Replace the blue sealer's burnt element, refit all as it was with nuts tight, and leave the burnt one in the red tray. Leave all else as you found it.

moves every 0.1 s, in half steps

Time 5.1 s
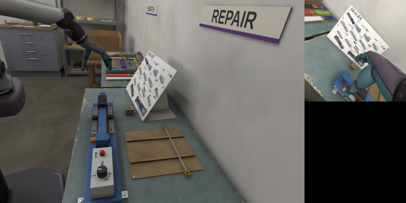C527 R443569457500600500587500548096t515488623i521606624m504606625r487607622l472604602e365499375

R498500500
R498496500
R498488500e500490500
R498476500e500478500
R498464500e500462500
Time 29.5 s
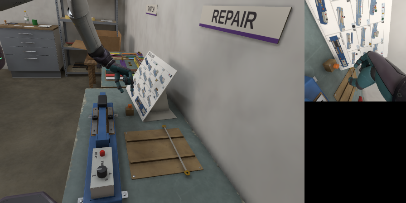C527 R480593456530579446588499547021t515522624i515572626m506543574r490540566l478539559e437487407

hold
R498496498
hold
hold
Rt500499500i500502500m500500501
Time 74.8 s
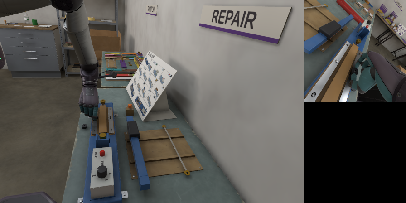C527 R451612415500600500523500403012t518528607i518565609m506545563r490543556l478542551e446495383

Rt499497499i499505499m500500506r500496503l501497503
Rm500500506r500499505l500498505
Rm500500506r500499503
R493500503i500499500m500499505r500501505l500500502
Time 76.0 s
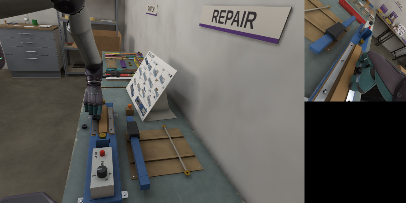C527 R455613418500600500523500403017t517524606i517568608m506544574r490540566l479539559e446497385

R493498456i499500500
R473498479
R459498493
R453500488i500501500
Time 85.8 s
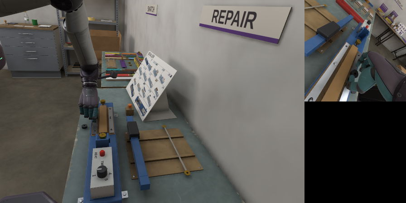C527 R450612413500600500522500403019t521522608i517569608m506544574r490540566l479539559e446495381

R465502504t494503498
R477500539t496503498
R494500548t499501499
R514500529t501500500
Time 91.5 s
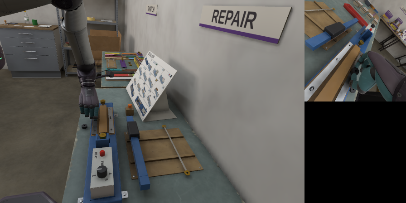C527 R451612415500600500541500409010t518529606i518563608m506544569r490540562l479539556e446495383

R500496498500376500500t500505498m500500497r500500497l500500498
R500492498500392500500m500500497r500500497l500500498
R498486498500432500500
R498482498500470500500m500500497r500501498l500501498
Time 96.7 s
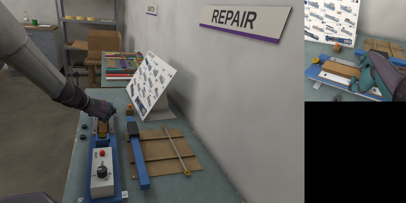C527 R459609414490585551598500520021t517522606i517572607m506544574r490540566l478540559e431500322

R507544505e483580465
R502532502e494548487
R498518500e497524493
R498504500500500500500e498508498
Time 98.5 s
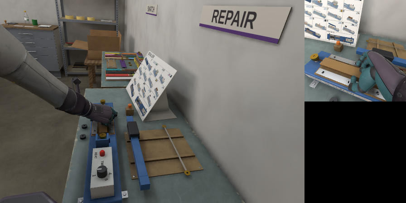C527 R460613415490585551597498523018t517524607i517571608m506544574r490540566l479539559e430509318

Ri500495500
Ri501495500
Rt500497500i501495500r501500500
Ri500498500
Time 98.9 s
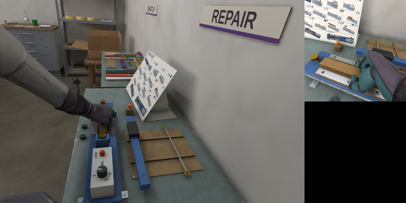C527 R460613415490585551597498523015t517524607i518566608m506544574r490540566l479539559e430509318

Rt500502499i500497498r500500499l500500499
Rt501506498i501495497m500500497r500500497l500500498
R496504501t501504499i501496498l500500497
Rt500506498i501494498m500500497r500500497
R498500502m500500497r500500497l500500498
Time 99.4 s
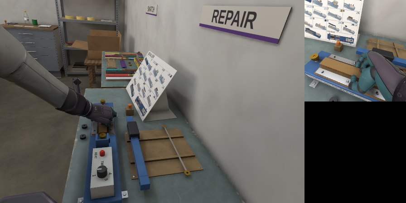C527 R460613415489585551597498524015t517525607i518566608m507544571r490540563l479539557e430509318

R500496502503502505500t500507497i501493497m500500497r500500497l500500498
R500488502t500507497i501492497m500500497r500500497l500501498
R500482502
R500476502t501508496i502491496m500500497r500501498l500501498
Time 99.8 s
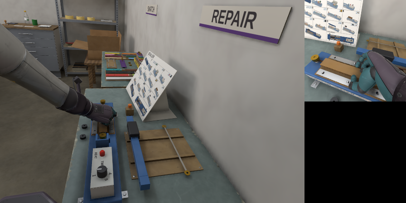C527 R460613415488584552597500523015t517525607i517566608m507544568r490540560l479540555e429508318

R500474500t501509496i502490495m500500497r500501498l500501498
R500470500t501510496r500501498l500501498
R500466500t501510495m500501498r500501498l500501498
R500468500i502489495m500501498
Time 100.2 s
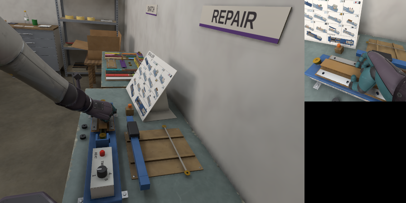C527 R460609415488584553597500523015t517525607i518566608m507544565r490541558l478541553e429504318

R498478500
R498488500t500507496i501492496r499501499l500500499
Rt499508496i501491495
Rt500509496i502490495
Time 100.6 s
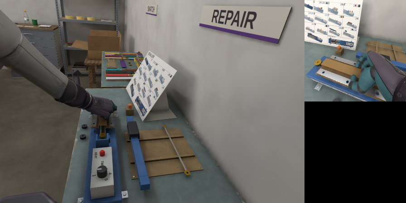C527 R460605415488584553597500523015t518526607i517566608m507545563r490542557l478542551e429501319

Rt500510495i502489494r500501499
hold
hold
R498498502
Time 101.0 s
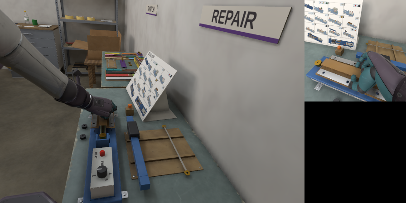C527 R460605415488584553597500523015t517526607i517566608m507545563r490543556l478542551e429501318

hold
hold
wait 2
R494494511502498498500
R490492527507498497500
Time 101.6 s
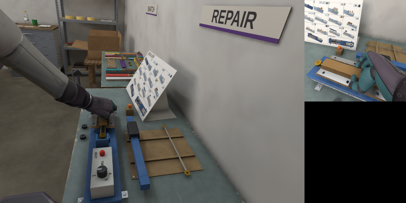C527 R460605416488584553597500523015t517526607i517566608m507545563r490543556l478542551e429501319

R487490557507496497500
R486492585506498499500
R486492609504498499500
R488496624
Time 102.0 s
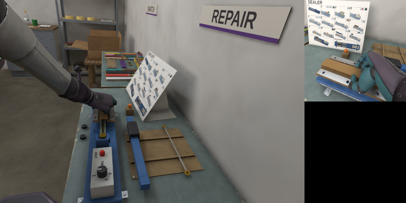C527 R458604428488582556597498524015t517526607i517566608m507545563r490543556l478542551e435504326

R487496630
R489496630
R489496630e545506633
R489496630e536508629
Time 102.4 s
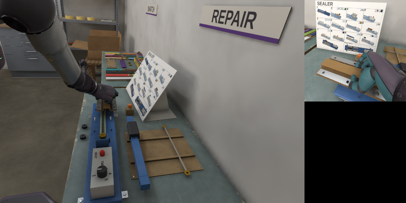C527 R457604450488582556597497524015t517526607i517566608m507545563r490543556l478542551e444505347

R489496630e526510626
R489496630e518510626
R489496630e510510627
R490496628e504506626
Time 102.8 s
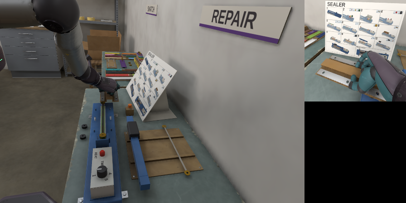C527 R455604469488582556597497525015t517526607i517566608m507545563r490543556l478542551e448506368

R490506614e498514613
R491516596e495524594
R493542568e495550568
R495562542
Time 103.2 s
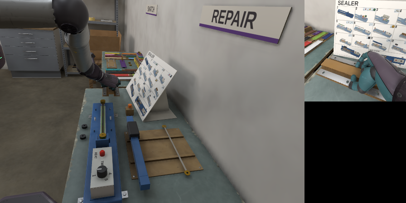C527 R454607490488582556597497525015t517526607i517566608m507545563r490543556l478542551e447510386

R497588520
R497596506
R498582500
R499560496
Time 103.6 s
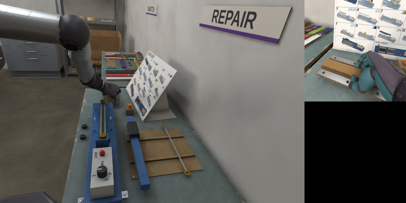C527 R454622493488582556597497525015t517526607i517566608m507545563r490543556l478542551e446524390

R499532496
R499516496
Rt499510495
hold
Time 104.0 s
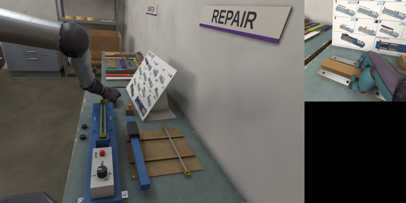C527 R454626492488582556597497524015t517526607i517566608m507545563r490543556l478542551e445527390

R498500498
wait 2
R498502498t499505498i501494498
Rt500500501i500499500
Rt500498500i500502500
Rt499495501i499505500
Rt499495500i499506500
hold
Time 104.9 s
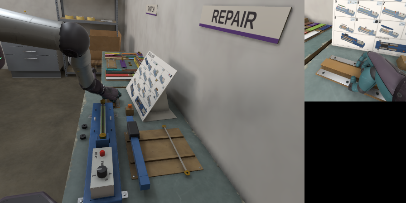C527 R454627492489582556597497524020t517522608i517569608m507545563r490543556l478542551e445527391

Rt500499499
hold
R498488498
R499466496e506478487
R500432488e511446480
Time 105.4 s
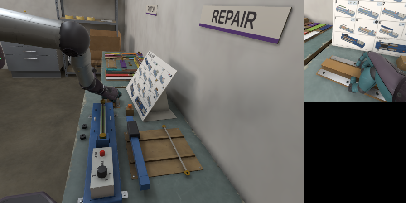C527 R454625492488582556597497525023t517521607i516572608m507545563r490543556l478542551e446526390

R504398476t500501500m500499505r500498504l500498504e513416468
R506388461497508506500i500500499m500498507r500499504l500499503
R509396443491526517500t500501499m500498508r500498507l501498506
R508422422485550532500m500500506l501500503
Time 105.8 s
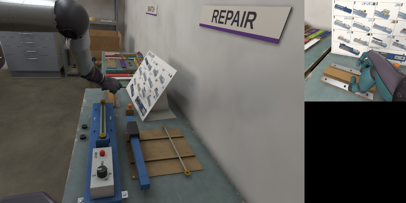C527 R455609487488583555598500520021t517521607i517572608m507543570r490541560l478540554e447510385

R507446404477574545500m500501504r500500504l500500503e486390496
R507462392471592552500r500500502l500500502e484410497
R506472386469602556500r500500502e487436490
R507474384469606554500m500500501e493458483
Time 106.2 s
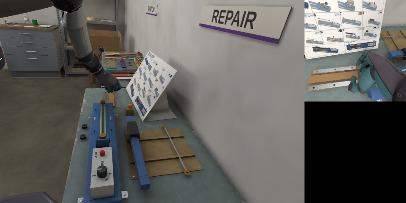C527 R457601470490587549592526472021t517522606i517572607m507544573r490541565l478540558e445494384

R507476384471610552500r500500502l501500501
R507476384472610550500
R508476386472612548500
R508476386472612546500l500499501
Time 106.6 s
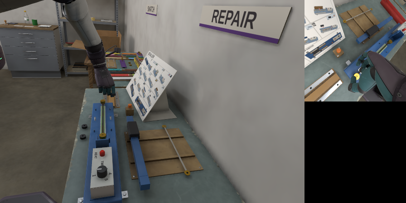C527 R459597451493591540547538421021t517522606i517572607m507544574r490541566l479540559e445490378

R508480386473614542500
R509484384474616538500
R511490384474618536500
R513494383475618532500
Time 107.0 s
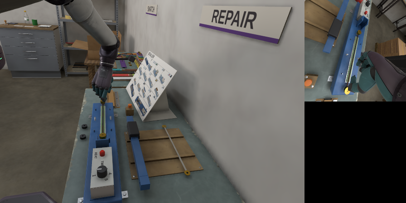C527 R461594432494595530479528406021t517522606i517572607m507544574r490541566l479539560e446492371

R513498385475618530500
R513498385475618526500
R513500383476620522500
R513500383477620519500
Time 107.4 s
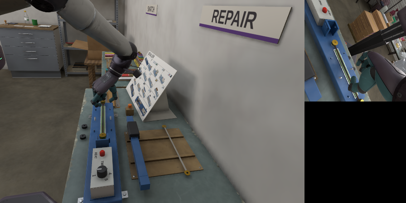C527 R463594415496598520426511433021t517522606i517572607m507544574r490541566l479539560e445495358

R513500383479620515500e475512393
R514502387480620511500e467508389
R513504393480620509500e458512384
R510522411481618507500e455524389
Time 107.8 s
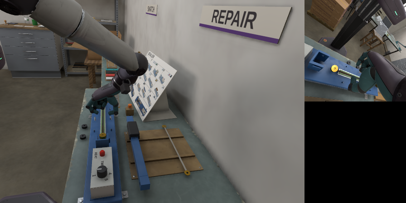C527 R466595393499600509400498505021t517522606i517572607m507544574r490541566l479539560e440497340

R506550436483614503500e454552393
R504568464486592500500e464562419
R501570484492556499500e481560454
R499562496496524499500e494546485
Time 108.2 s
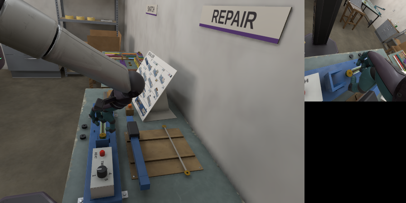C527 R467604384499600501418499558021t517522606i517572607m507544574r490541566l479539560e434505325

R498556500e505536505
R498546502e507528509
R498528500e505518507
hold
